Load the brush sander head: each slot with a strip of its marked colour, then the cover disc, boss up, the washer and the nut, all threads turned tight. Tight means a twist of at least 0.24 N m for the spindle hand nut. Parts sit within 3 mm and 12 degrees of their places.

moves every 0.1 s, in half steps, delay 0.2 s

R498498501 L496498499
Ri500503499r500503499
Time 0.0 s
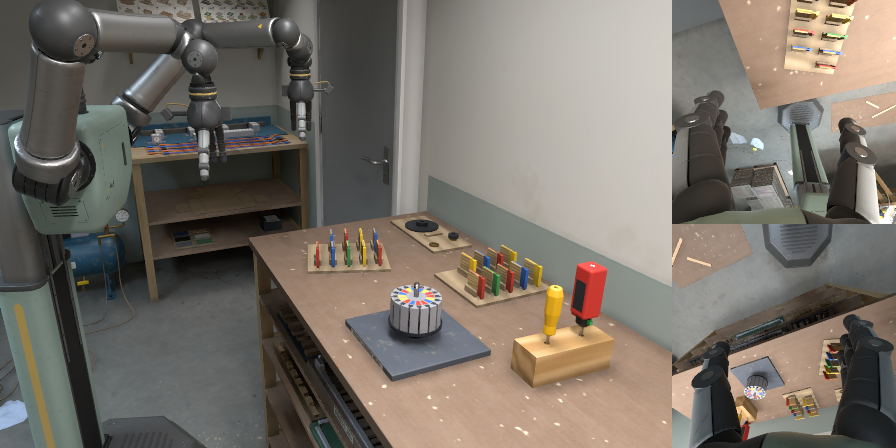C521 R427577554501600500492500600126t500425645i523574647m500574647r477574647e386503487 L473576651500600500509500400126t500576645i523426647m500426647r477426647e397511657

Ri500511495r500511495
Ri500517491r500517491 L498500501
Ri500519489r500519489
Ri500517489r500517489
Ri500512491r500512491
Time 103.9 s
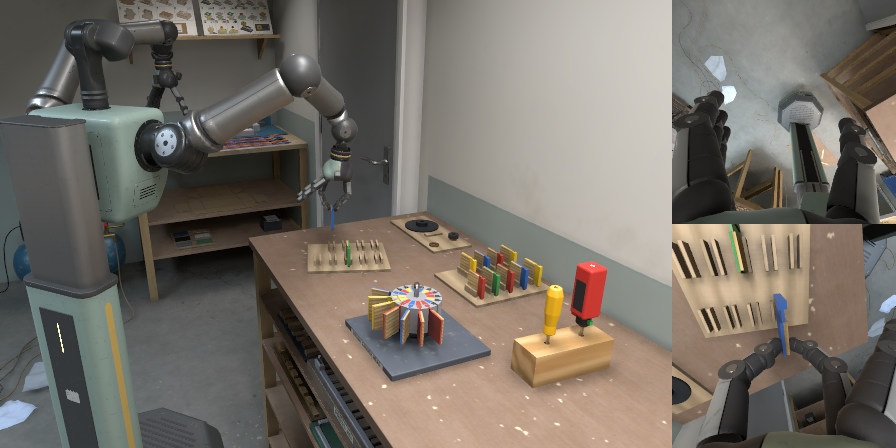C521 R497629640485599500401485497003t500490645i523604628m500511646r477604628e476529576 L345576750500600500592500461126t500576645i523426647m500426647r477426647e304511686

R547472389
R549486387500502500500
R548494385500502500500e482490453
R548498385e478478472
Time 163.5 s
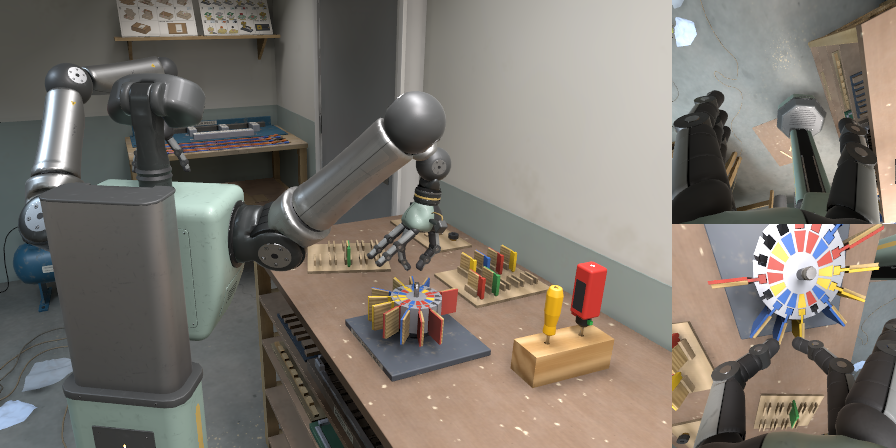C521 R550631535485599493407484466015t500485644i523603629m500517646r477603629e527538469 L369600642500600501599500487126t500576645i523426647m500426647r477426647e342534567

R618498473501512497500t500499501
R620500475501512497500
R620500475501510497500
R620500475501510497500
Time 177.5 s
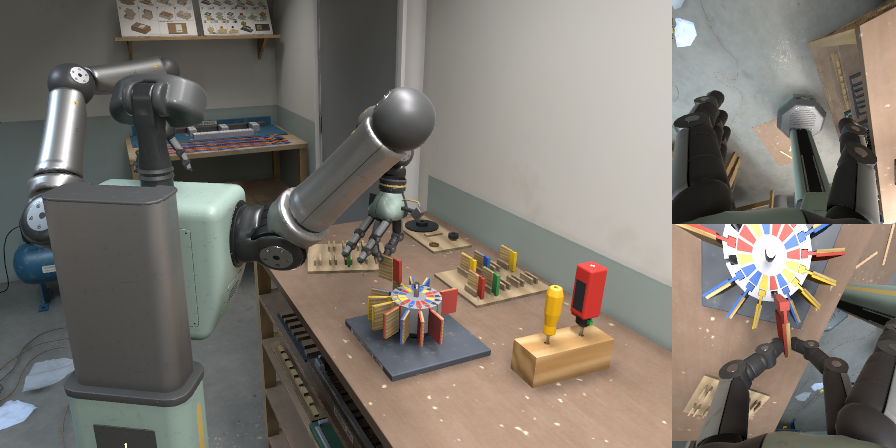C521 R525625533490599490429486431003t500492645i523604628m500512647r477604628e522537462 L369600642500600501599500487126t500576645i523426647m500426647r477426647e342535568

hold
hold
R499500496
hold
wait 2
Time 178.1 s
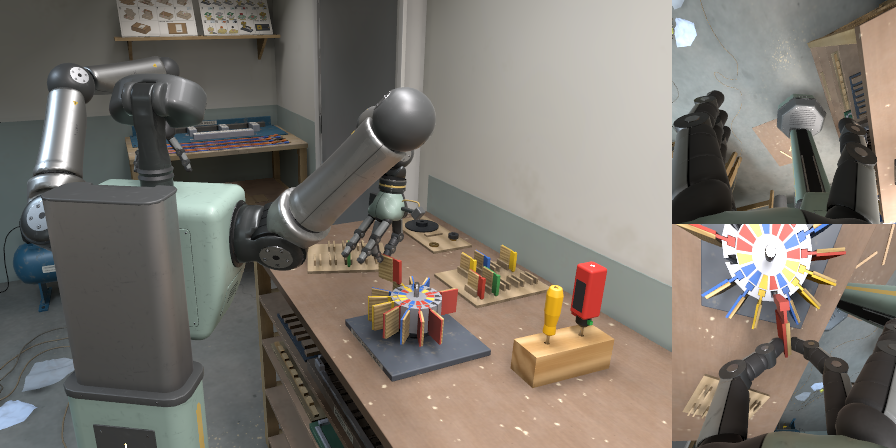C521 R526625533490599490429486431003t500492645i523604628m500512647r477604628e522537462 L369600642500600501599500487126t500576645i523426647m500426647r477426647e342535568

R497502499499498503500
R499504498497498503500
R499506498497500503500
R500506500497500503500
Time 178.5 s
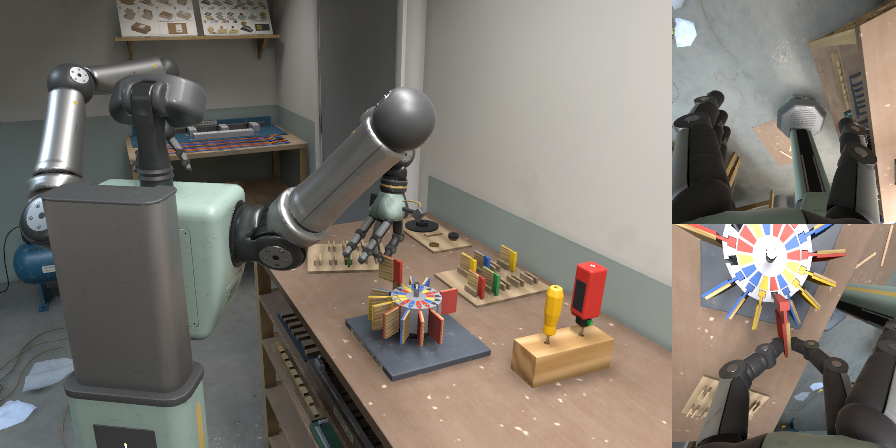C521 R526626533489599489430484430003t500492645i523604628m500512647r477604628e522537463 L369600642500600501599500487126t500576645i523426647m500426647r477426647e342535568

R500506500
R497506499496498501500
R497506499
R497508499
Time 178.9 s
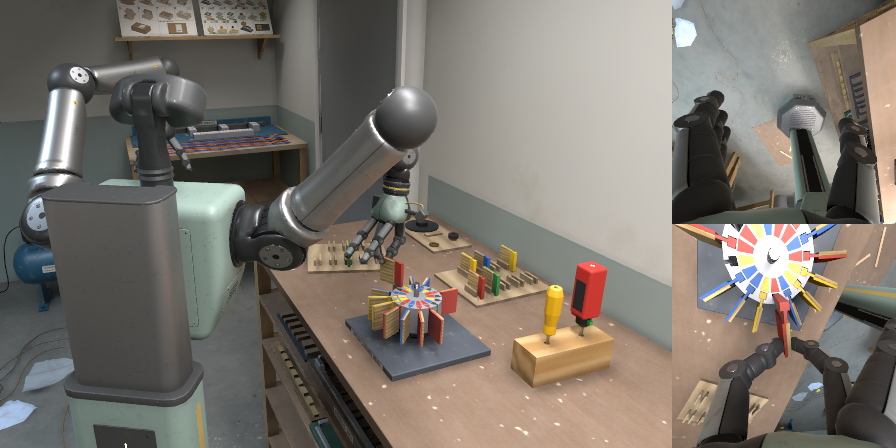C521 R527627533487598486431481430003t500492645i523604628m500512647r477604628e523536466 L369600642500600501599500487126t500576645i523426647m500426647r477426647e342535568

R497510499
R495510497
R495510497
R495510497
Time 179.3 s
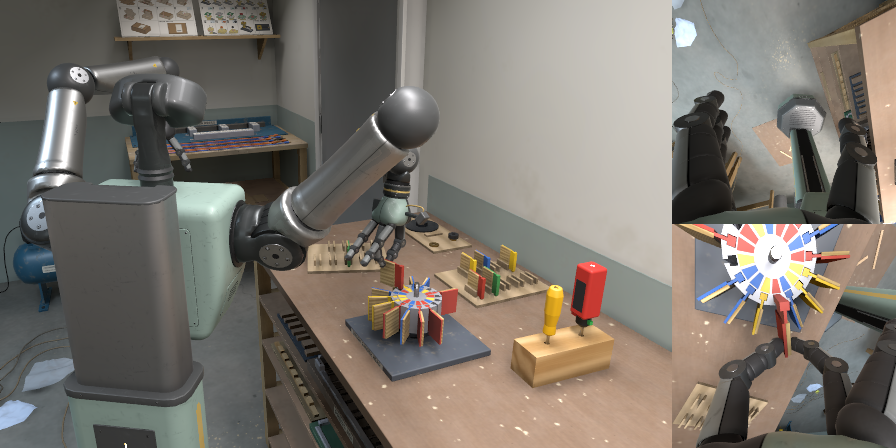C521 R527629533487598486431481430003t500492645i523604628m500512647r477604628e524537467 L369600642500600501599500487126t500576645i523426647m500426647r477426647e342535568

hold
R497502497
hold
hold
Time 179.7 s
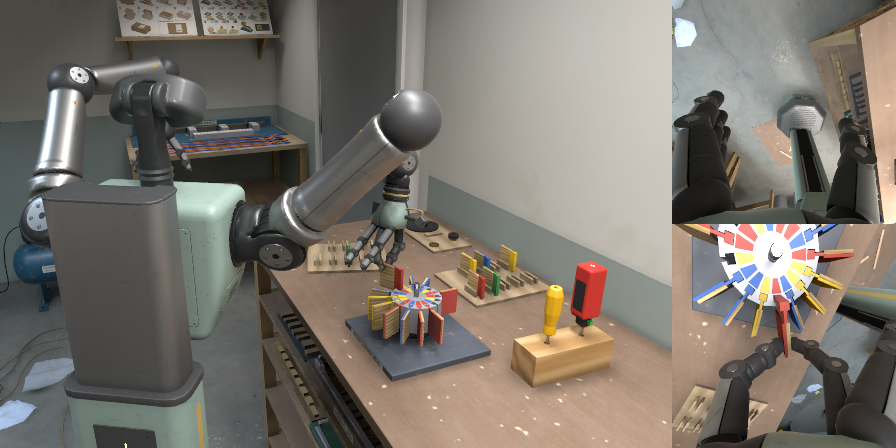C521 R527631533487598486431481430003t500492645i523604628m500512647r477604628e525538467 L369600642500600501599500487126t500576645i523426647m500426647r477426647e342535568

R497508497
R497518497
R497530499
R497540499
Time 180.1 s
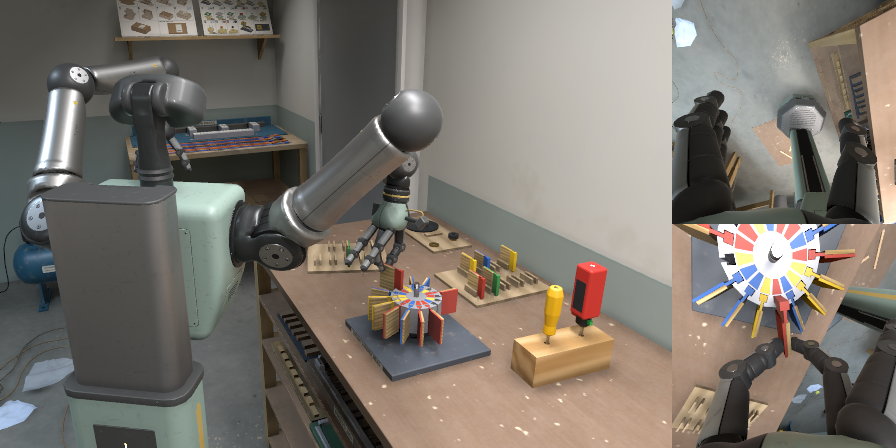C521 R527633533487598486431481430003t500492645i523604628m500512647r477604628e526539467 L369600642500600501599500487126t500576645i523426647m500426647r477426647e342535568

R495544497
R497540497
R497528497
R497518497
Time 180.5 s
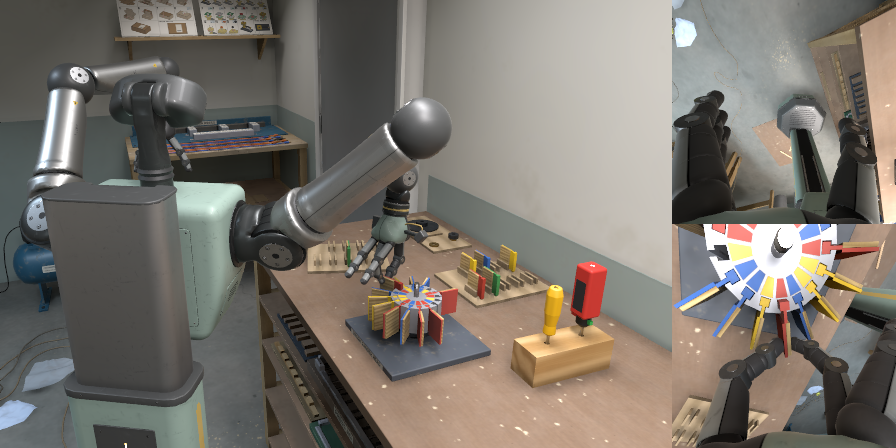C521 R527642534487598485431480431003t500492645i523604628m500512647r477604628e531543469 L369600642500600501599500487126t500576645i523426647m500426647r477426647e342535568

hold
R497502497
hold
hold
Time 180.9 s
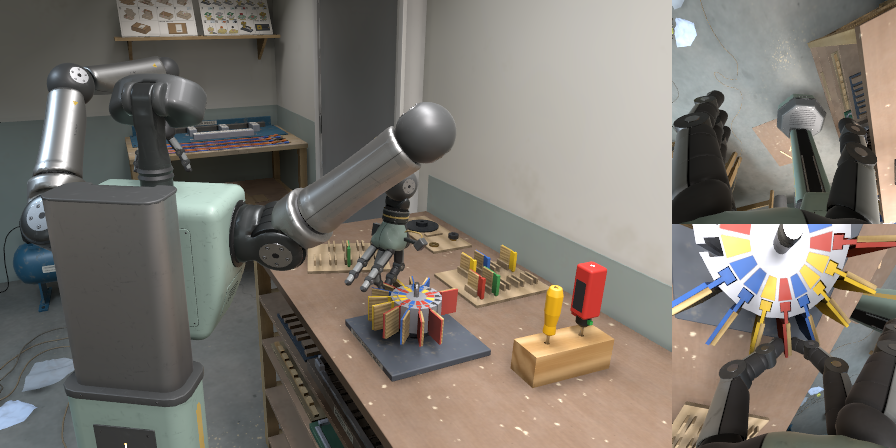C521 R527644533487598486431481431003t500492644i523604628m500512647r477604628e532544470 L369600642500600501599500487126t500576645i523426647m500426647r477426647e342534568

Rt500499500m500492497
Rt500499500m500499500
R497498497m500501500
R497494497
R497484497t500500499m500501500
